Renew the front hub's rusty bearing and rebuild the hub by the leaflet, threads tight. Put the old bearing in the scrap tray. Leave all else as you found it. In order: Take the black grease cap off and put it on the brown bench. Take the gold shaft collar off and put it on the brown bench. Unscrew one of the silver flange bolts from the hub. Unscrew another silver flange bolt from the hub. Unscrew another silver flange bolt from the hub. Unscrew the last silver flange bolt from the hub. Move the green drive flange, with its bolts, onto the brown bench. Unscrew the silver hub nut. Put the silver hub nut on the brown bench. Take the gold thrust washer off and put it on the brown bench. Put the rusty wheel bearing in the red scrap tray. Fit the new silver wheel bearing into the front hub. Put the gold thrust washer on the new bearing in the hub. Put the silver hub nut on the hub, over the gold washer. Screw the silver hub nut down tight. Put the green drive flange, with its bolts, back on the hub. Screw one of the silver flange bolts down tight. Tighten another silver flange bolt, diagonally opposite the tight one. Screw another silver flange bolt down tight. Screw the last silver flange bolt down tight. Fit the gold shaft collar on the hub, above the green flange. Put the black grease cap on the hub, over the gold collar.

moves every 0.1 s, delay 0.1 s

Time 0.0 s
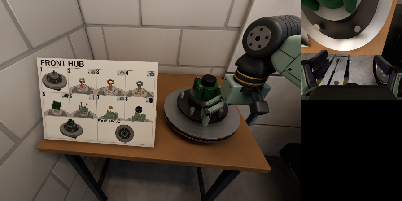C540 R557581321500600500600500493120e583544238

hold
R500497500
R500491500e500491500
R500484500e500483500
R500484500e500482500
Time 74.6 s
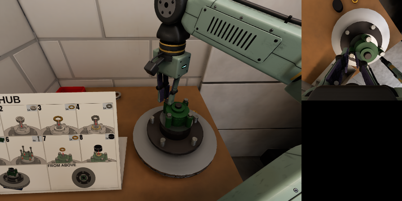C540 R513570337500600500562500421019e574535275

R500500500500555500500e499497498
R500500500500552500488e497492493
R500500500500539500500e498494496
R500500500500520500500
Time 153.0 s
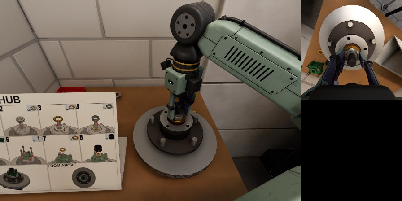C540 R521577330500600500416500445040e583551272

R500500499500512500500
R499500500500528500500e497483488
R500500500500545500500e493473481
R500499500500554500500e494478484
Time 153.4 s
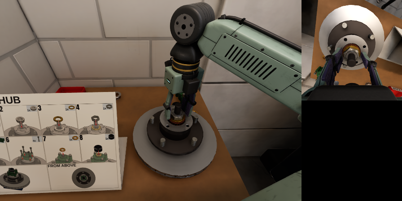C540 R521578330500600500404500471054e582547269

R500500500500556500500e497489491
R500500500500554500500e499496497
R500500500500554500500e500499499
R500500500500555500500e501501500
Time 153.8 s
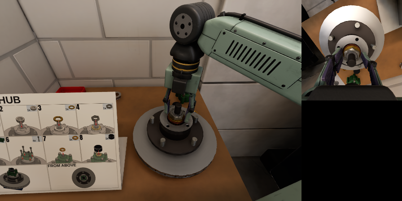C540 R521577329500600500413500549054e580540265

R500500500500555500500e500500499
R500500500500555500500e500499498
R500500500500556500500e500500499
R500500500500555500500e501501500
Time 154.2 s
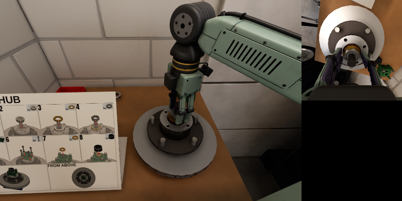C540 R521577329500600500474500597054e580540265

R500500500500555500500e500499499
R500500500500556500500e499497498
R500500500500555500500e500500500
R500500500500554500500e502505504
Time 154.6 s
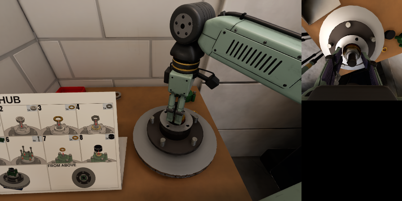C540 R521577329500600500551500586054e580539264

R500500500500555500500e502505504
R500500500500556500500e500500500
R500500500500555500500e499498498
R500500500500554500500e500500500
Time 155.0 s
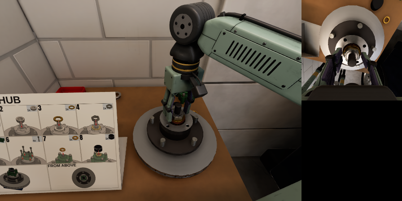C540 R521577329500600500597500523054e580540265

R500500500500552500474e500499499
R500500500500539500500e500498498
R500500500500519500500e502504502
R500500500500486500500
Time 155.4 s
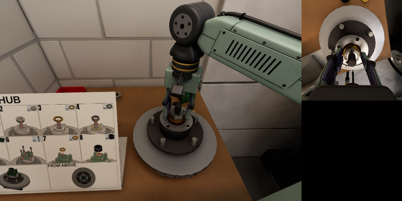C540 R521577329500600500592500460047e580540265

R500500500500458500500e507525517
R500500500500445500500e504515510
R500500500500442500500e501506505
R500500500500442500500e501503502
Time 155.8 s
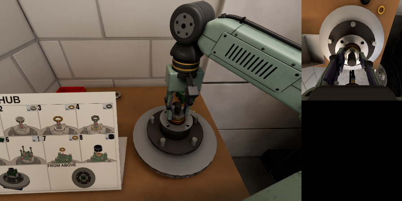C540 R521577329500600500599500517040e582546269

R500500501500443500500e500501501
R500500500500442500500e499499500
R499500500500443500500e500501501
R499500500500443500500e499499501
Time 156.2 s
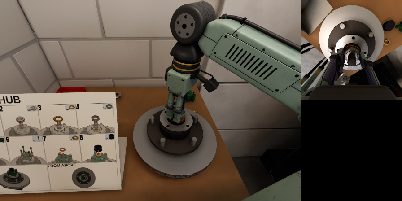C540 R522577329500600500554500584040e582547270

R499500500500442500500e499498500
R499500500500441500500e499497499
R499500500500441500500e499498500
R499500500500442500500e500501502
